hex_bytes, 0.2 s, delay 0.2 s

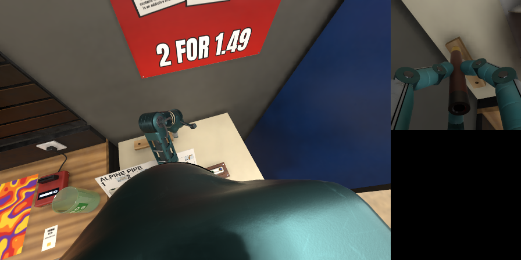R -103 595 350, -6 97 24, -71 12 -70, 13, tips 0 -13 152, 13 8 152, -14 8 152. Base. Camera 856, 0 87 50, 100 0 0

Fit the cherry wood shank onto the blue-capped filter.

A286F17F97D8880878D73800800800800800800800800800800800800
